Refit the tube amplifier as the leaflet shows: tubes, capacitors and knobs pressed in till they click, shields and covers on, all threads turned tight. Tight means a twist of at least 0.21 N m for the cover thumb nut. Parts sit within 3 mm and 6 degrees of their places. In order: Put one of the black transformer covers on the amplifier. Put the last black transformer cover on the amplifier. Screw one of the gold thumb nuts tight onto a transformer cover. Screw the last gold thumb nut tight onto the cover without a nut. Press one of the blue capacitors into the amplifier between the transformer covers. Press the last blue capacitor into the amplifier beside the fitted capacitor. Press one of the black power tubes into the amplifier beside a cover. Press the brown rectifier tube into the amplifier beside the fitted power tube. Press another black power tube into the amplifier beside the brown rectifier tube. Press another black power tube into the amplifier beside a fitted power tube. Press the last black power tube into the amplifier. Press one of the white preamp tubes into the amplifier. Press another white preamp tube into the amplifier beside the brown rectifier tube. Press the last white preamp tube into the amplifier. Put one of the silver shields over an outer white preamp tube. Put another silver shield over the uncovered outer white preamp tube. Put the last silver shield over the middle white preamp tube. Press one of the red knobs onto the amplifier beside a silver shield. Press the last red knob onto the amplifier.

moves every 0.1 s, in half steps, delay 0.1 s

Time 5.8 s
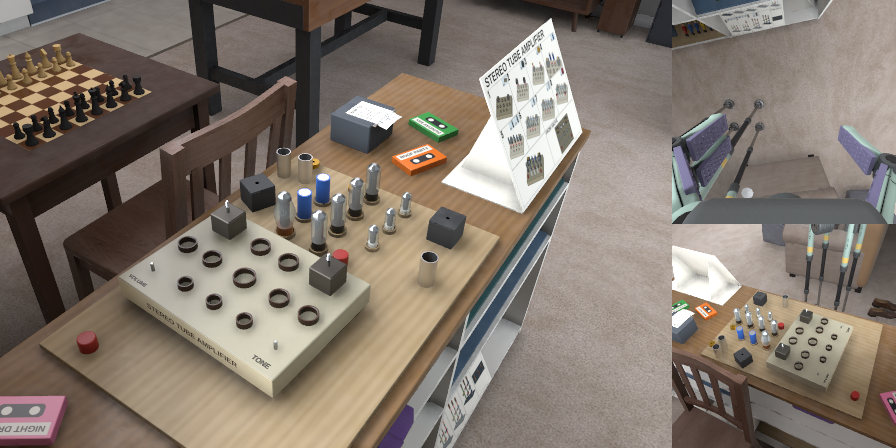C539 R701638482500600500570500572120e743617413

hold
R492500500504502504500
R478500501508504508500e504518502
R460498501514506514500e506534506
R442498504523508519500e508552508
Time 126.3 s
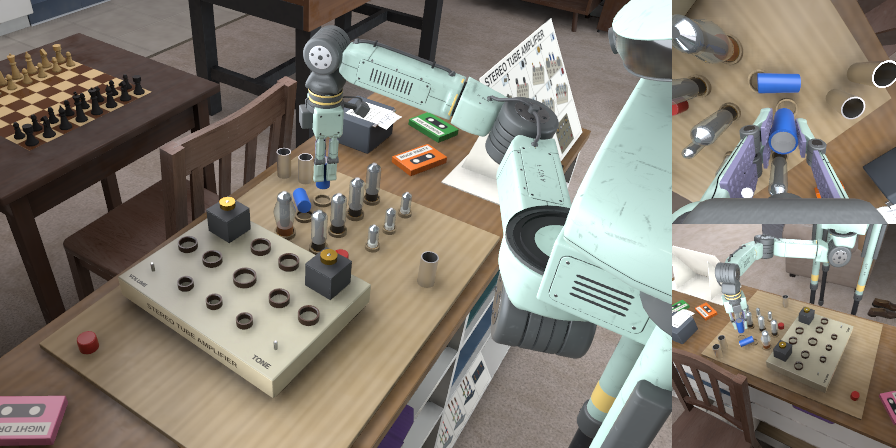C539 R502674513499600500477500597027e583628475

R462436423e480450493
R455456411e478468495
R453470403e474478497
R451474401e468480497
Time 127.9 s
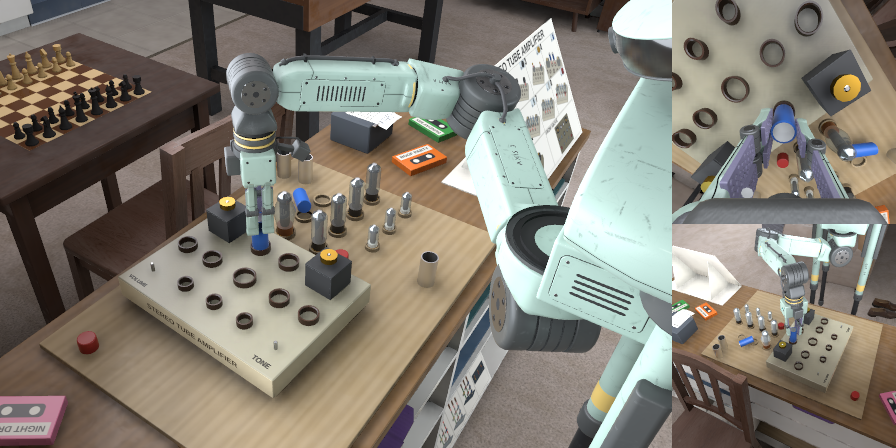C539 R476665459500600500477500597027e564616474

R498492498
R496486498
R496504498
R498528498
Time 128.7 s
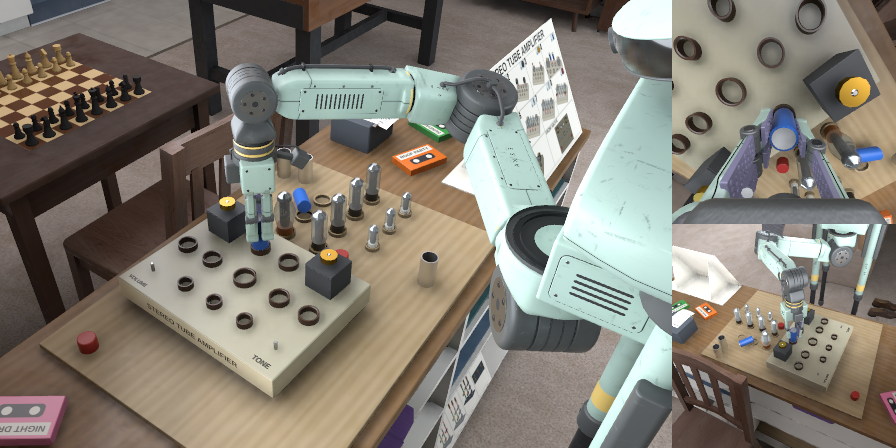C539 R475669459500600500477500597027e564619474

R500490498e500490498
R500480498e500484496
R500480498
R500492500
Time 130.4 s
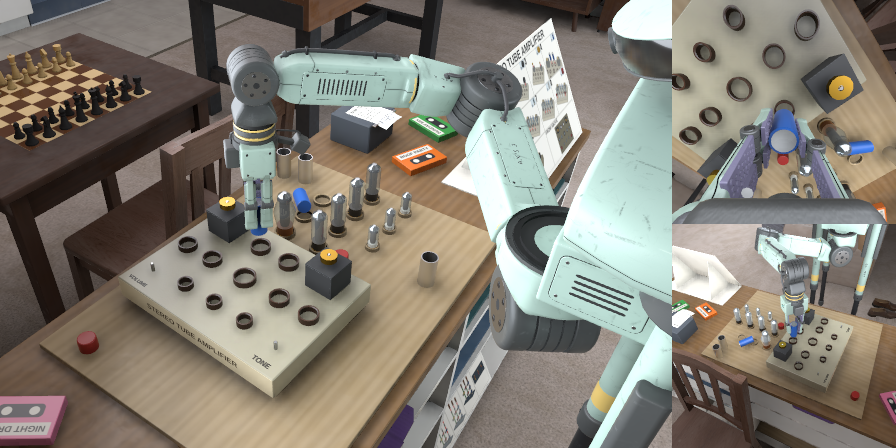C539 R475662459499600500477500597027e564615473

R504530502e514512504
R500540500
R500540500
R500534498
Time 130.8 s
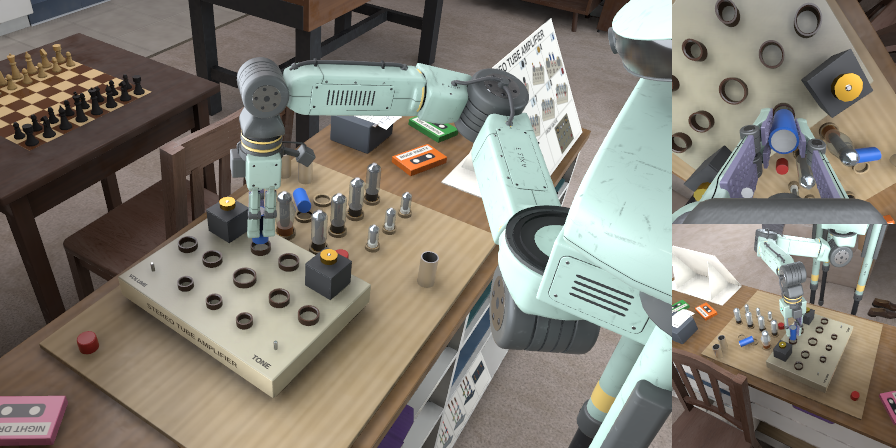C539 R476667459494600499477499597027e568618474

R500528500
R500526500
R500528500
R500526500
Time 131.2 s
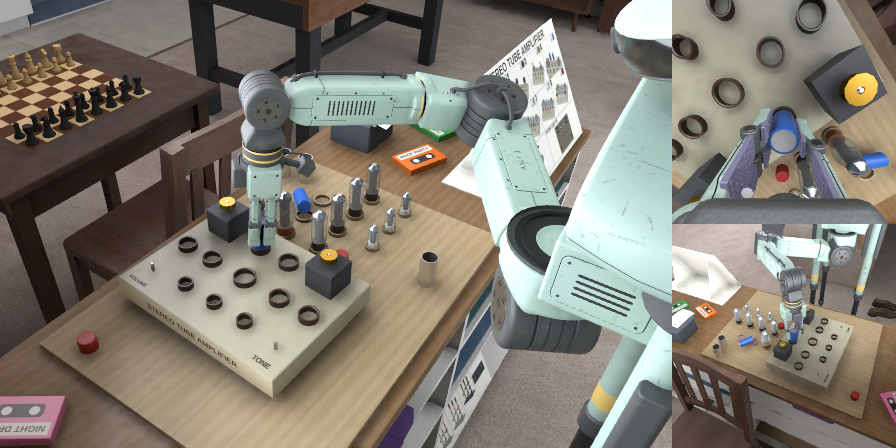C539 R476672459494600500477499597027e568621475

R500518500
R500508500
R500496500
R500494500
hold
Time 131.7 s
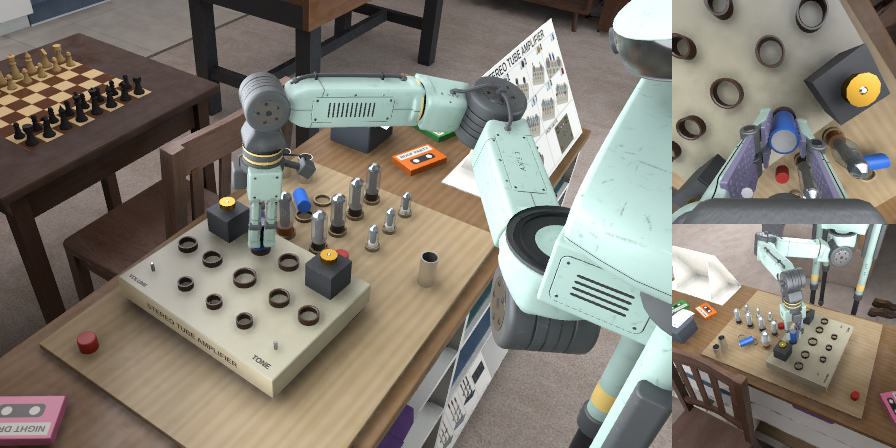C539 R476672459494600499477499597027e568622475

hold
R500496500500500500511
R500498500
hold
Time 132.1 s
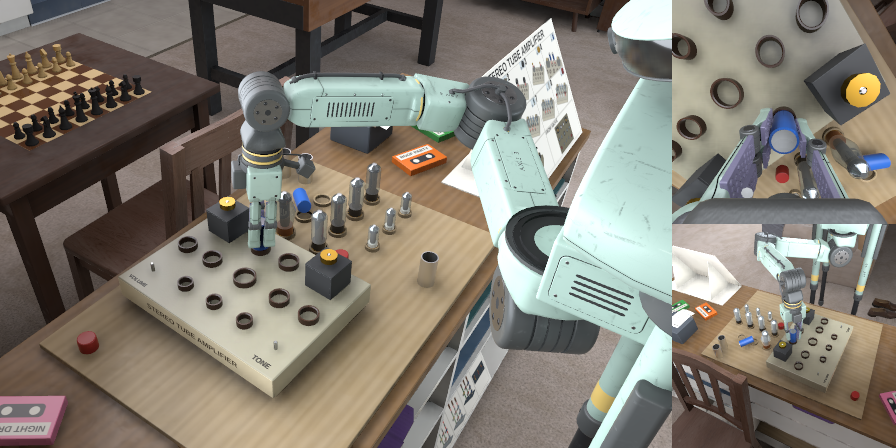C539 R476672459494600499477499597028e568622475

hold
hold
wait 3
R500480500e498482496
R500456500498500500500
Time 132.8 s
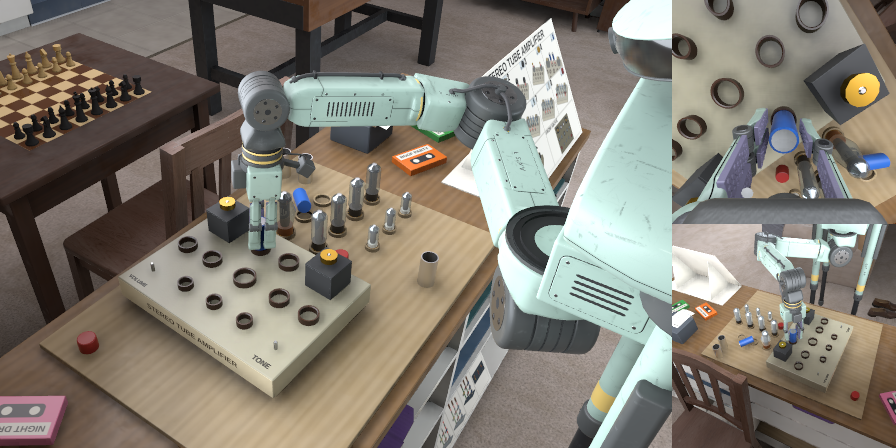C539 R476672459494600499477499597038e568622475

R500428504498496500500
R504422512498490502500
R507442534498474506500e516490498
R514478556496456510500e530520505
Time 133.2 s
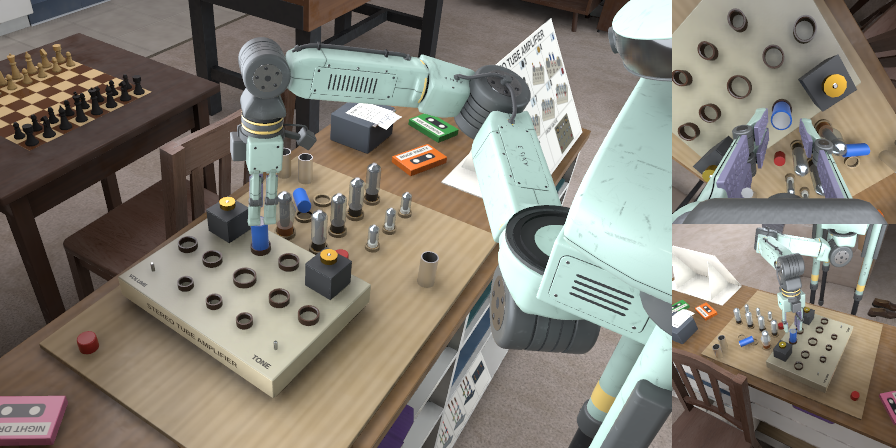C539 R476658461493600498472500596038e568616474

R518508575494442514500e536548511
R521522583492436514500e532558511
R521526583490434514500e516558510
R521526583488432512500e506548506
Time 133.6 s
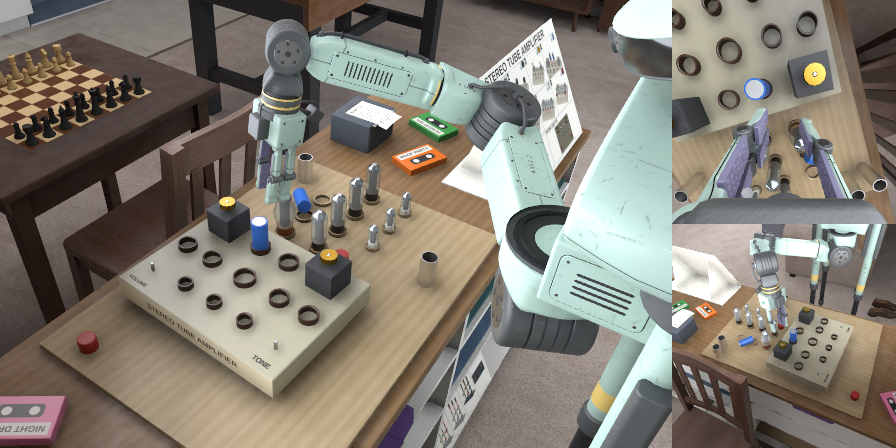C539 R480659476487598489436500577038e574623475

R520526581486434510500e488534504
R522526581486434508500e476508503
R522526581486434506500e462484499
R523526583486434506500e442476498
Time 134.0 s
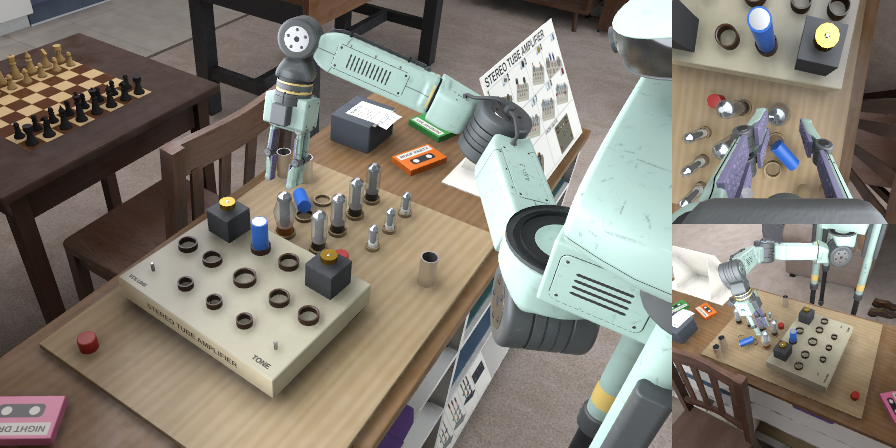C539 R484664493489595472408501540038e573631476

R520524581486434504500e420476492
R518522579486438502500e398486485
R518528565490446500500e391500483
R513538550490458498500e391500473
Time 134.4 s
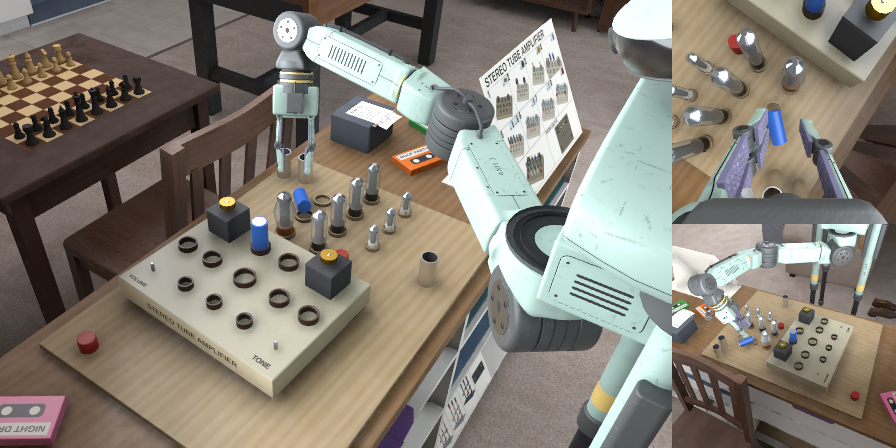C539 R489669510501591459400500496038e557627475

R509536530496474498500e423496480
R502522516
R500512504504496500500
hold
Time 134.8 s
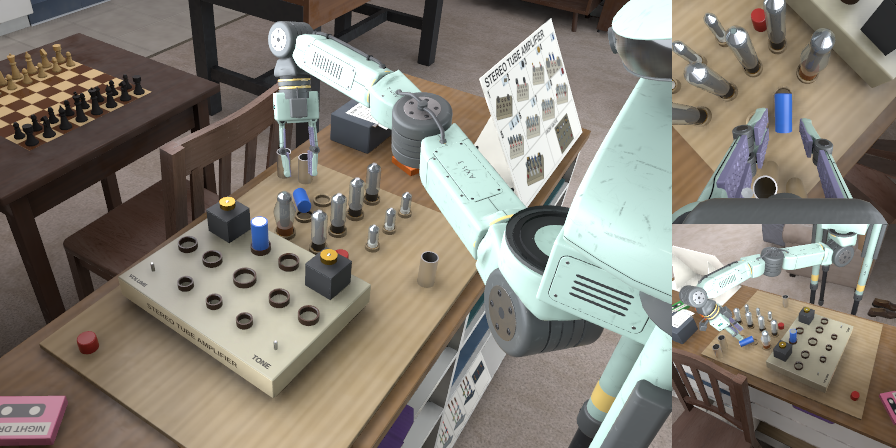C539 R490676515508589456402500481038e541627471

hold
hold
R502510502
R502522500
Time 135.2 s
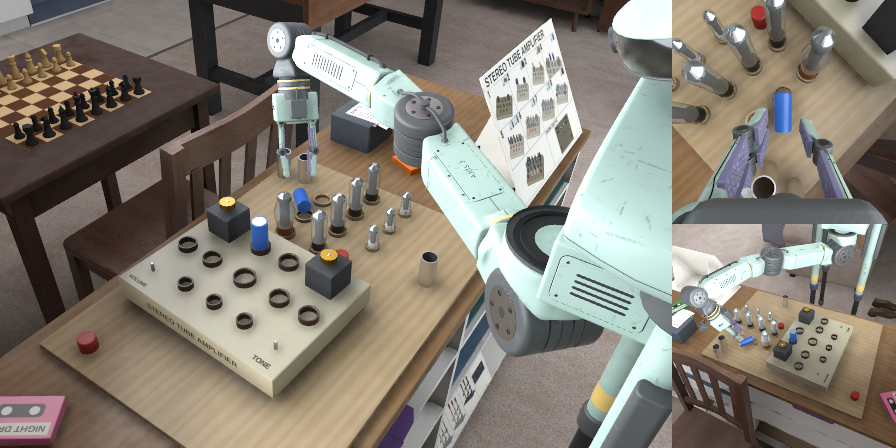C539 R490676515508590457402500480038e542627471

R502540498
R502552498
R502552500
R500544500
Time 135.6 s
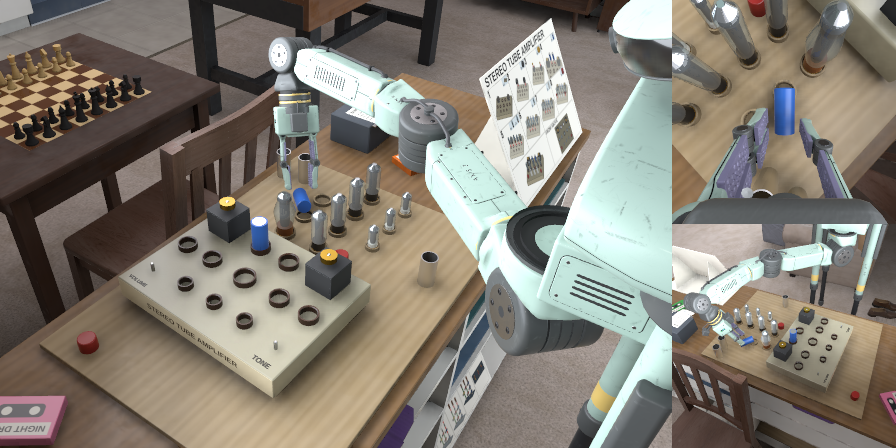C539 R491685515509590457402500480038e544631472

R500526500
R500512500
hold
hold
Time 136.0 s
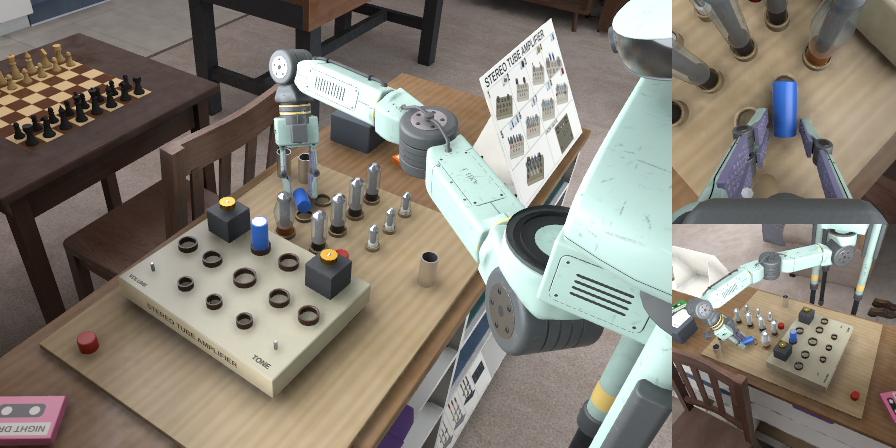C539 R491689515509590457402500480038e545634473

hold
R500498500500500500479
hold
R500500500
hold
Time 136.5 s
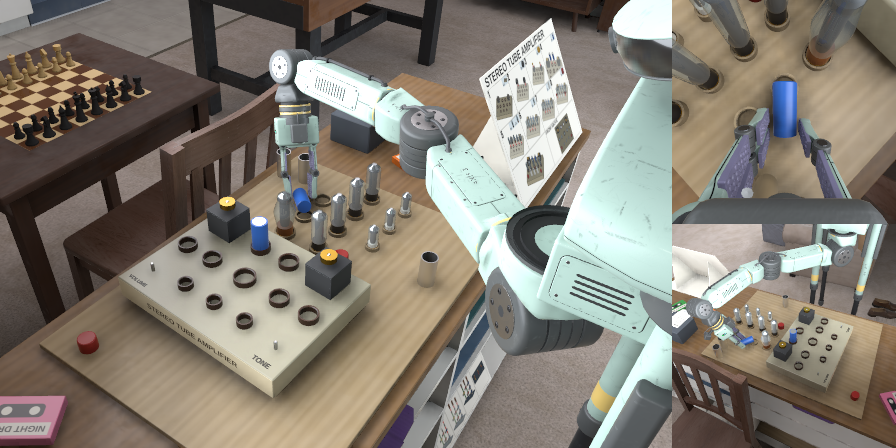C539 R491689515509590457402500480032e545634473

hold
hold
hold
hold
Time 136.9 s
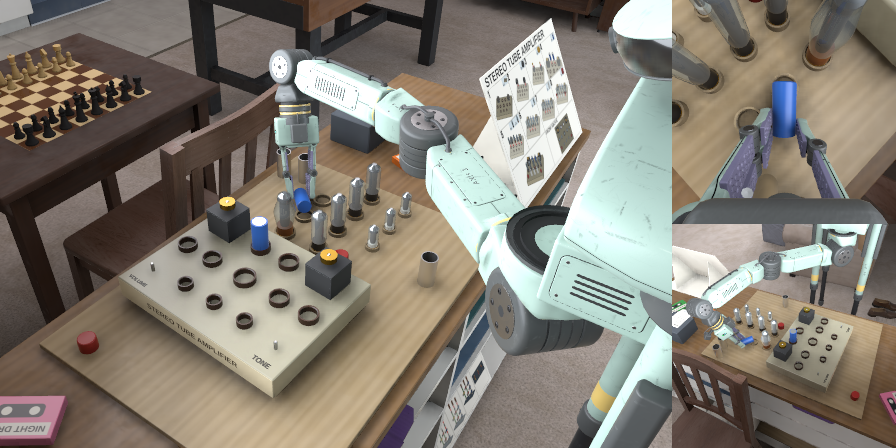C539 R491689515509590457402500480028e545634473

R500482500
R500462500
R500434498506498502500e514456502
R498418496512498502500e530440499
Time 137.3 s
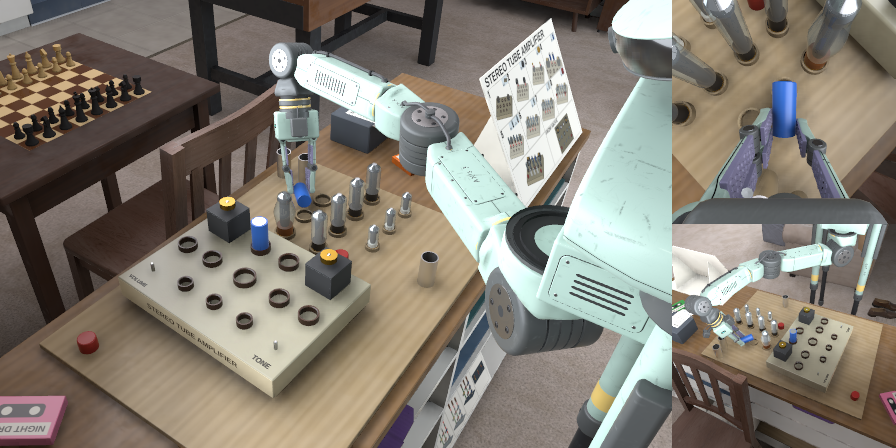C539 R491684515508590458402500480028e545632473

R498414494522498503500
R496420492532498507500
R498422488538496509500
R498422486536496509500e570428488
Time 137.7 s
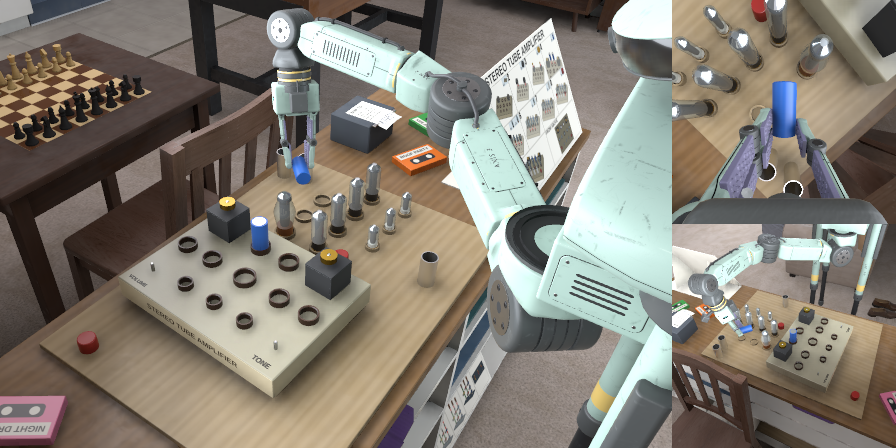C539 R490668513506597476402501478028e555619473

R496422488536496509500e559428480
R494426486536496509500e553436478
R485440474536496511500e550464487
R475454459536494511500e544490495
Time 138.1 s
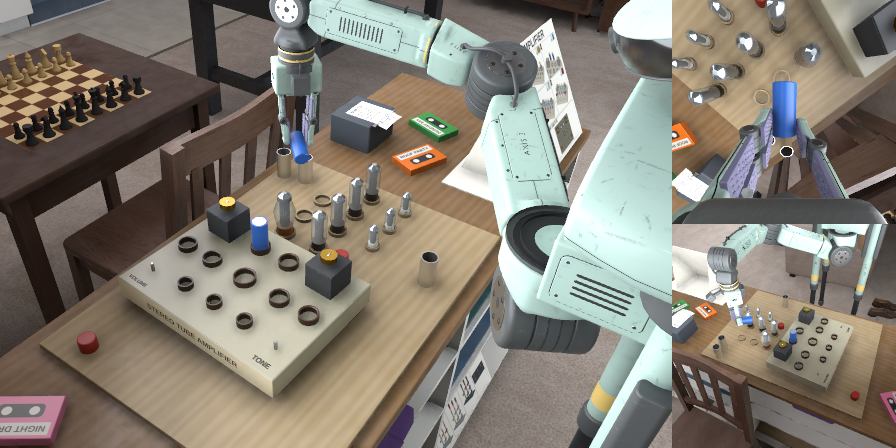C539 R489652510500600502403500475028e568605470

R462474441536492511500e530508503
R454490429536490511500e514518508
R452496425536490511500e502514506
R450496421536490511500e490520508
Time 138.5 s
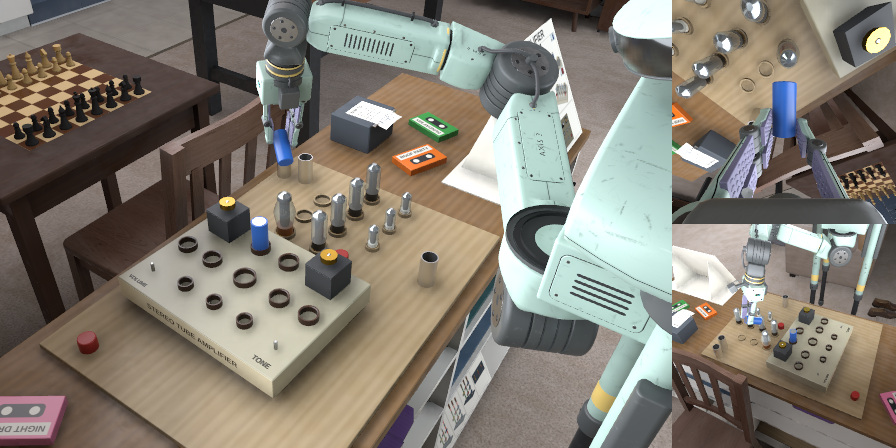C539 R481647498491596528405500470028e575605470

R448494422536490513500e480510505
R450496423534490513500e474496499
R450496419534490513500e460504501
R450496419534490515500e452506501
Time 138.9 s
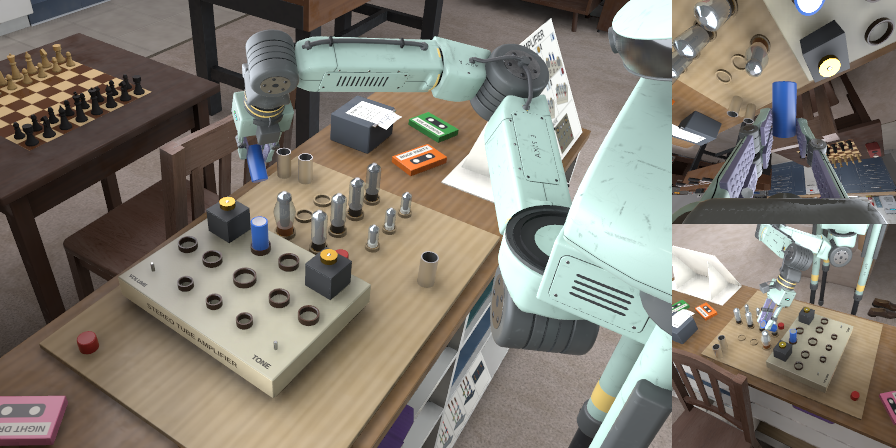C539 R471646482480584551407500463028e572607471

R448496422534490515500
R448494422534490515500
R450494421535490517500
R452494421535490517500
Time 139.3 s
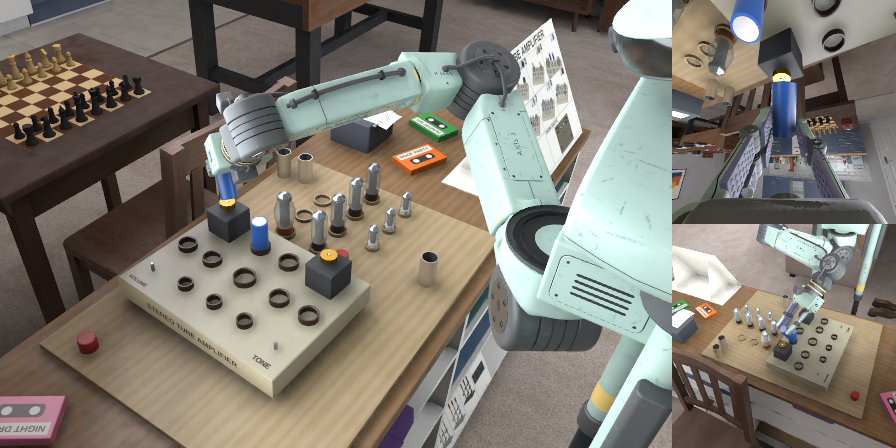C539 R462645468469569566409500458028e560605470

R450496419535488517500
R452498423533490517500e411508479
R460518435529492517500e415526483
R469544451524494515500
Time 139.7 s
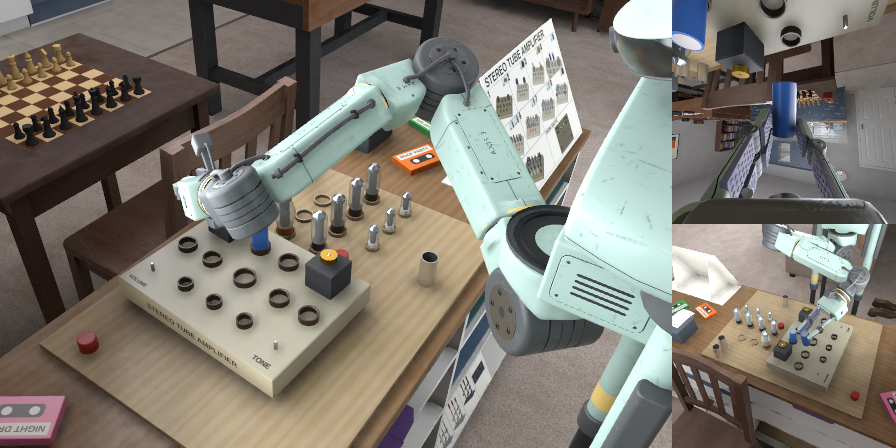C539 R451645450455544578413500450028e544603465

R479570467520496511500
R487584478514498508500e439528480
R494574488508500506500e453520481
R498546496504500504500e474514489
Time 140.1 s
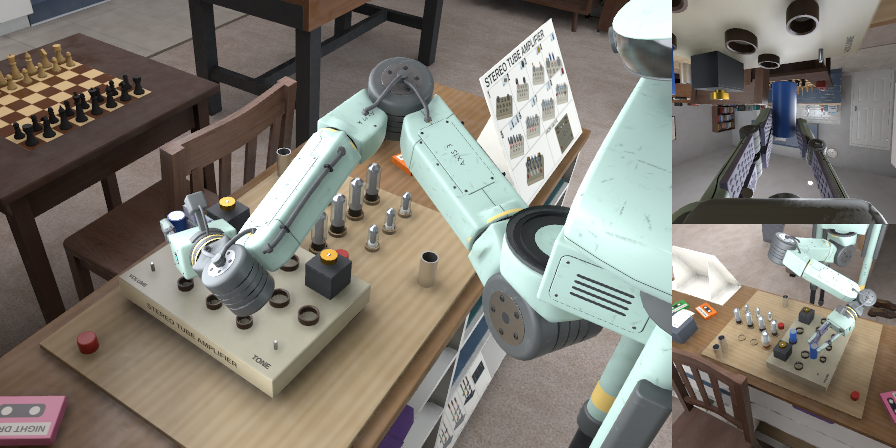C539 R447659443451529582414500448028e529609461

R500520498502500500500
hold
hold
R500510500
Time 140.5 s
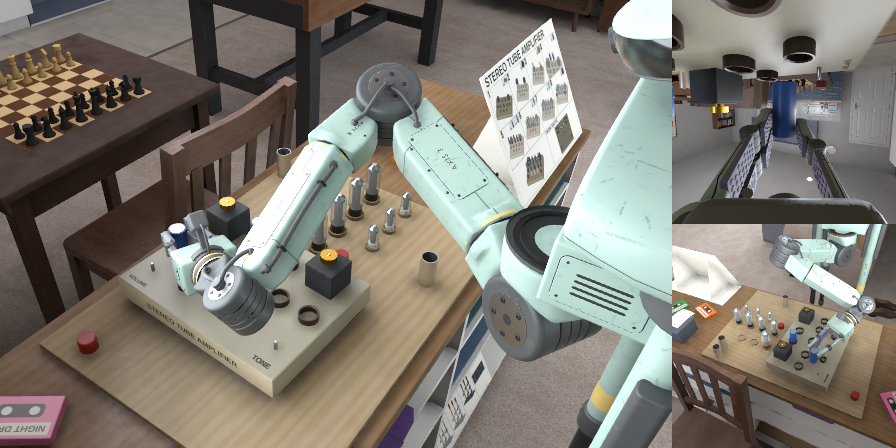C539 R446663443451527583414500449028e526611459

R500518500
R500522500
R500516500
R500510500
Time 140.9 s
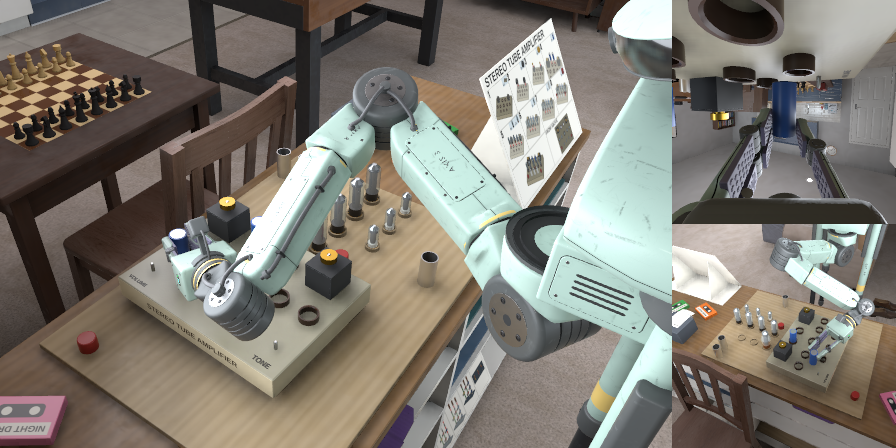C539 R446666443451528583414500449028e525613460

hold
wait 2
R500502500
R500506500
R500510500
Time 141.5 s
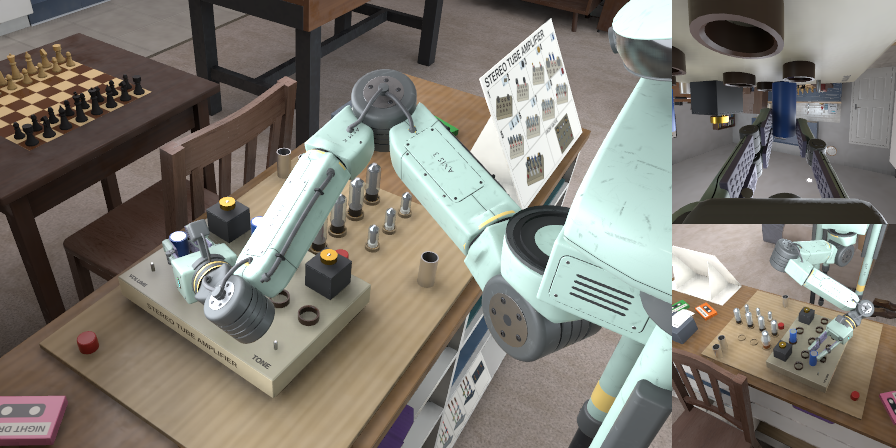C539 R446667443451528582414500449028e524613460

R500510500
R500508500
hold
R500500500
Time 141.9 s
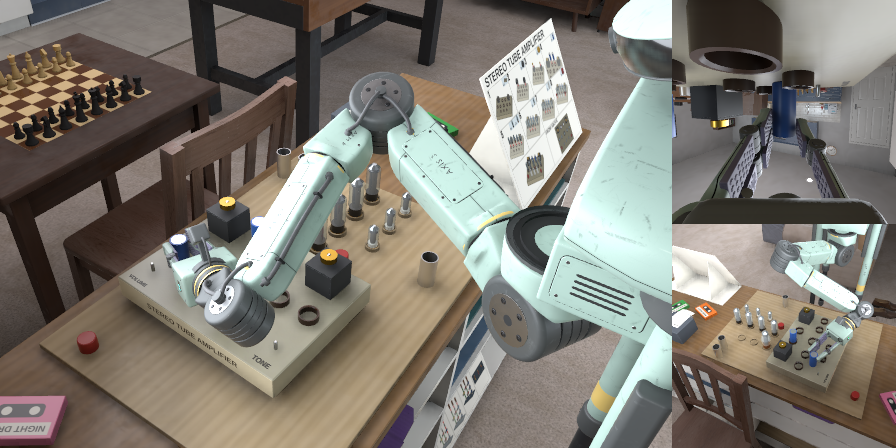C539 R446669443451527583414500449028e524614459

hold
hold
hold
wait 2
R500500500500500500513
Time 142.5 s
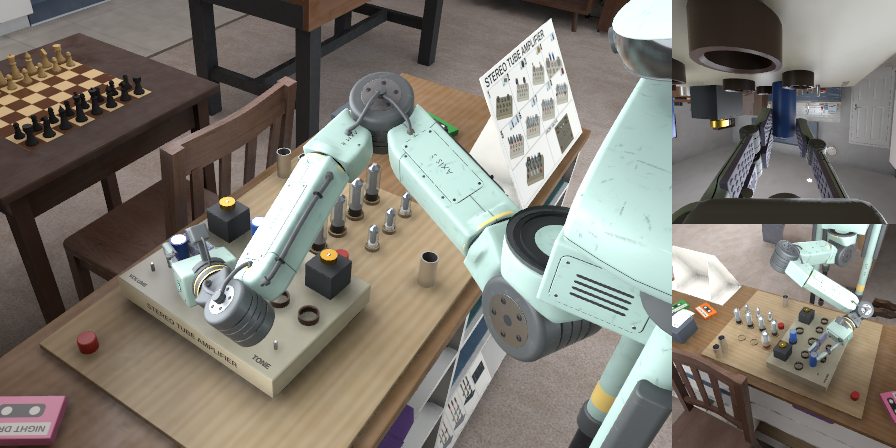C539 R446669443451527582414500449028e524614460

hold
hold
hold
hold
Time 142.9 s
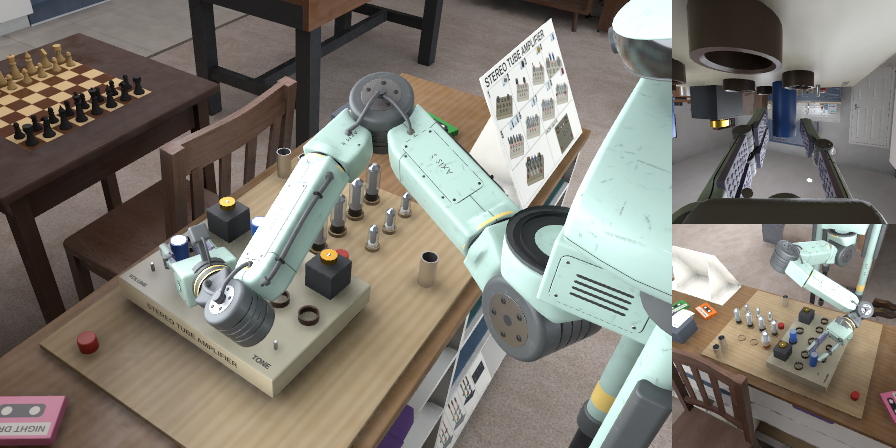C539 R446669443451527582414500449041e524614460

hold
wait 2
R502482500
R502462500
R500448500494500498500
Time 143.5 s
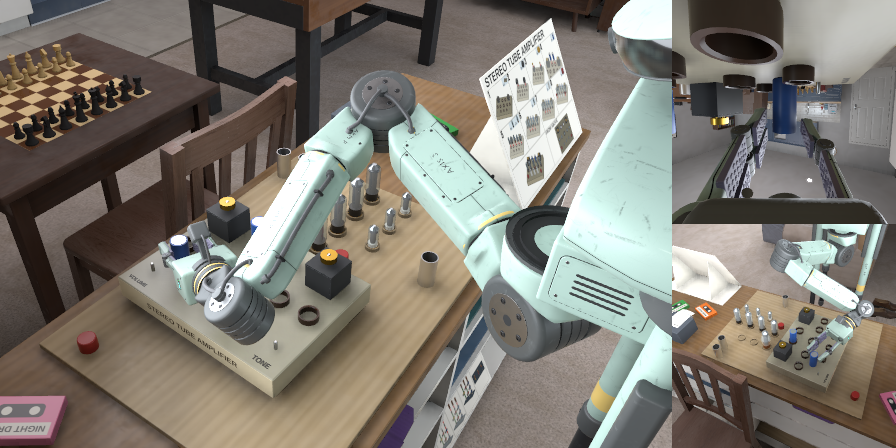C539 R447667443451527583414500449041e524614460

R498448502488500494500
R498466504480500487500
R498486504473500483500
R496500504467498481500
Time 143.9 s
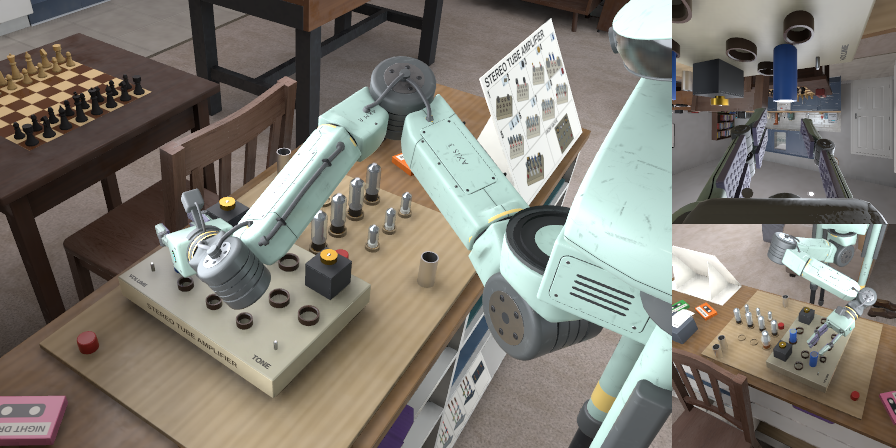C539 R446658443453539579414500449041e530609461

R496504504465498481500
R498504504465498479500
R498504502465498479500
R498504502467498479500
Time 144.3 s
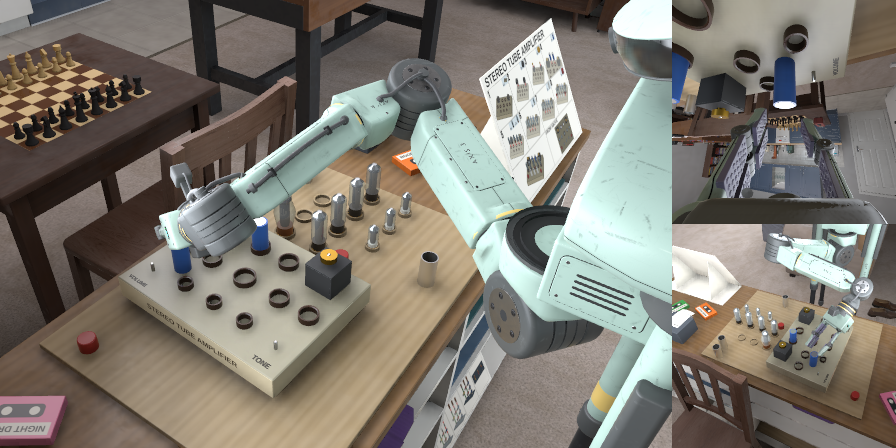C539 R446659444460563566415500448041e536611465

R498504504467498481500
R498502504465498479500e506512506
R500504504465500479500
R500502502465500479500
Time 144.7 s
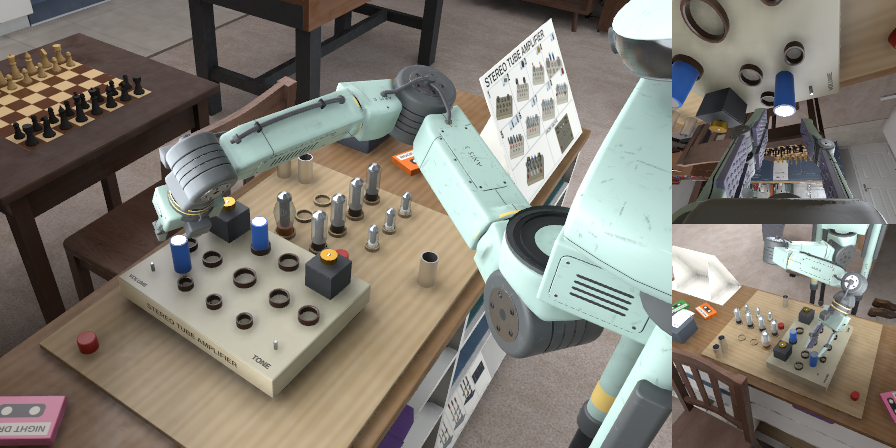C539 R445659445470582548415500447041e538614467

R498504502465498479500
R498502502467498479500
R498502502467498479500
R498502502467498479500
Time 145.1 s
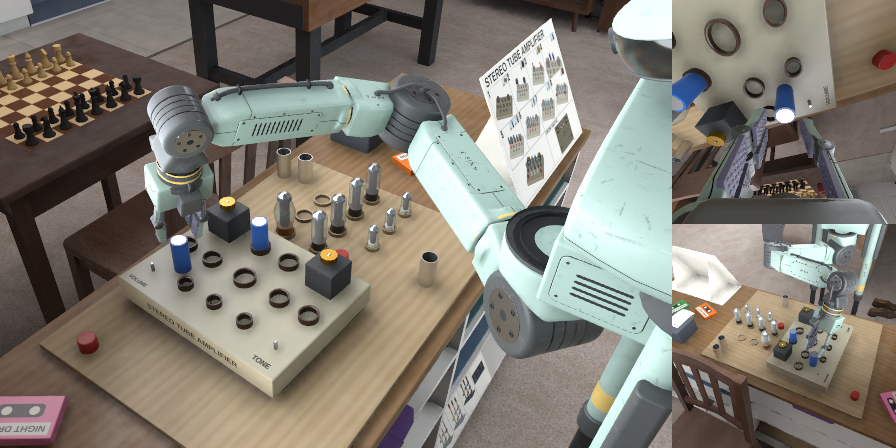C539 R445660445483595526416500446041e536618467

R500504502467500479500e482502493
R500502502469500481500e488484490
R498500502476500485500
R498500502486500490500
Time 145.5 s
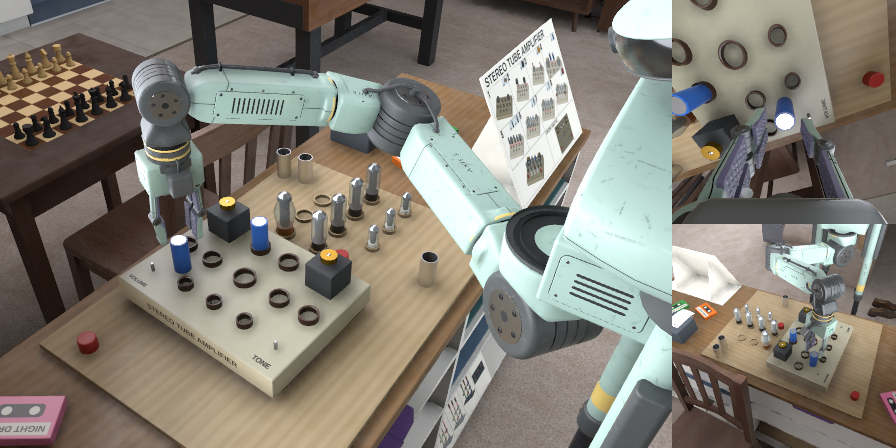C539 R445660445497600504416500446041e533619466

hold
hold
R502498500500500500500
hold
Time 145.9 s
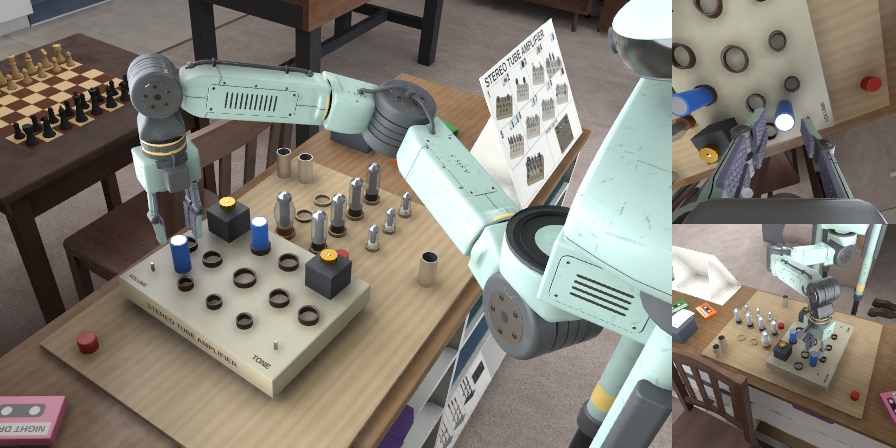C539 R445660445500600500416500446041e531619465

hold
R500524500
R500546498
R500558500e506524508
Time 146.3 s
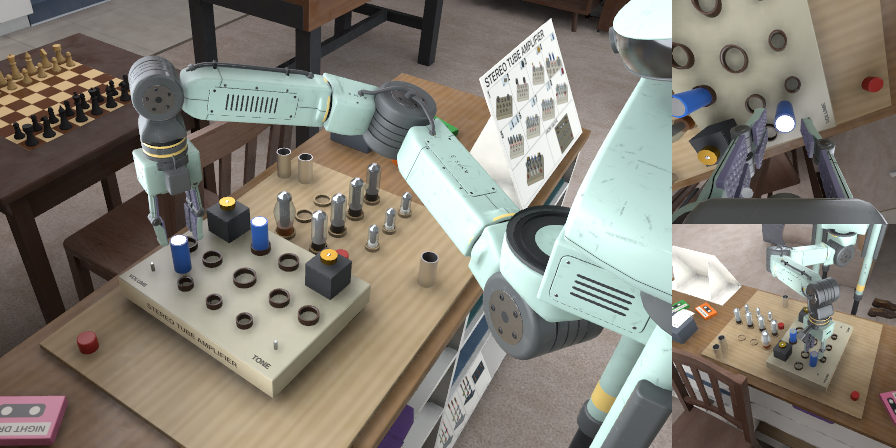C539 R445661445500600500416500446041e531620465

R500550500500500500475
R502530500
R500514500
hold
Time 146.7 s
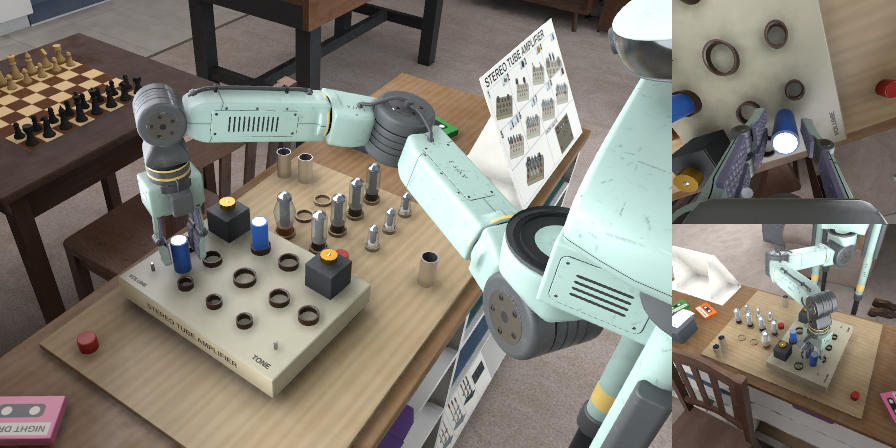C539 R445672445500600500416500445041e532625466

hold
R500500500
hold
hold
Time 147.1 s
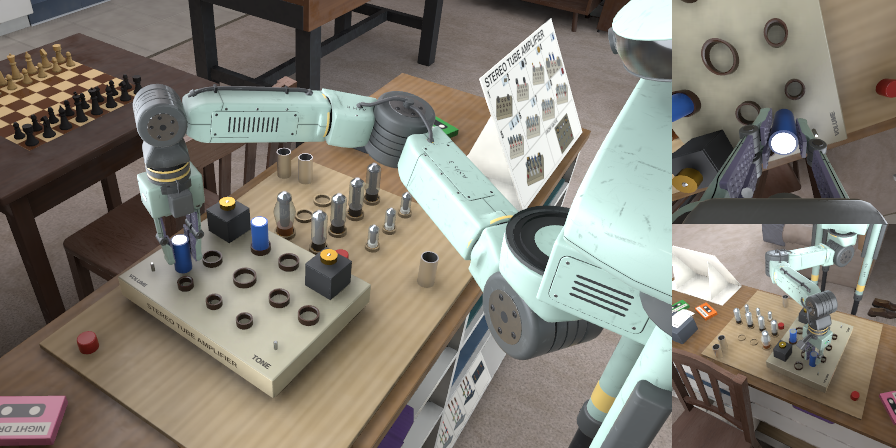C539 R445672445500600500416500446028e532625467

hold
R502474500
R508450502
R534432503e528464505
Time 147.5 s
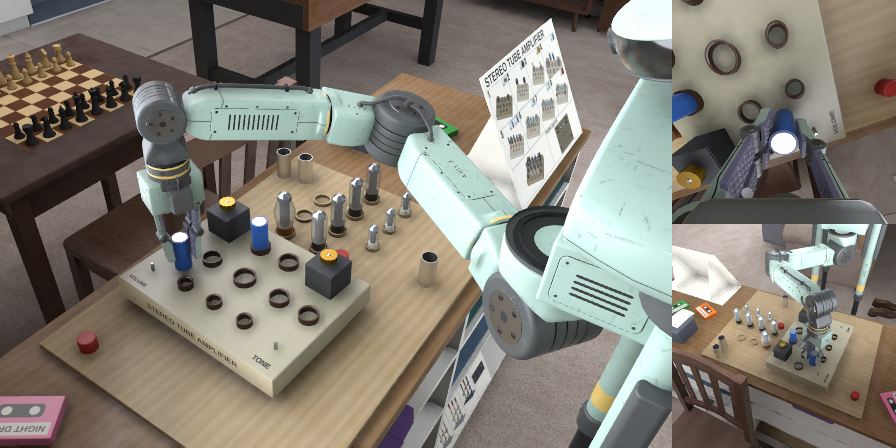C539 R445669445500600500416500446027e532624466

R566436506e559460516
R594454509e593452523
R612478509e609464525
R618496508e611484523
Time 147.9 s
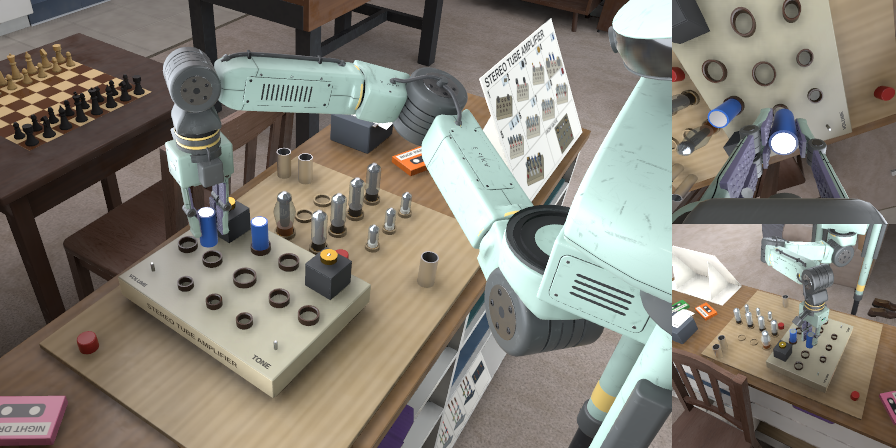C539 R460658447499600500416500446027e543616469

R618500510e613502521
R610510511e604512515
R596524507e592518509
R564538504
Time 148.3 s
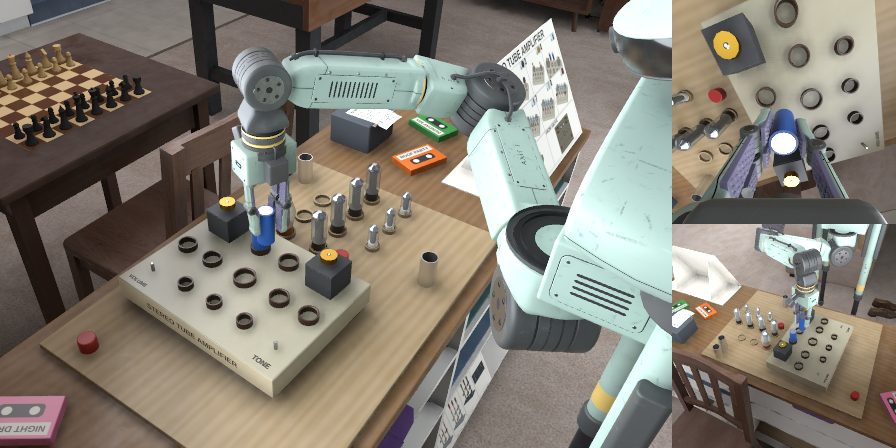C539 R483659449499600500416500446027e565615473

R530542503
R508532500
R502514500
hold
